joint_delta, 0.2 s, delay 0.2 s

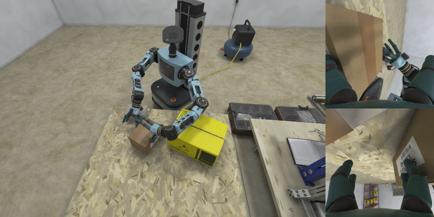R joints 83 -18 -82 47 52 -62 -41, 609 195 92, 57 28 -77, -37 93 6, 110, tips 19 -66 131, 19 60 133, -19 60 133, -19 -66 131. L joints 72 64 -62 62 134 -82 103, 569 351 167, 28 -81 -52, 16 -50 85, 112, tips 19 95 113, 19 -95 112, -19 -95 112, -19 95 113. Torso joints 55. Camera 801 874 1004, -38 -54 -75, -79 61 -3

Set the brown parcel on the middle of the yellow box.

R514494501498512495501502t500500500i500519491m500518492r500500500 L510500496502516501504500i500505504m500504504r500500500 T544
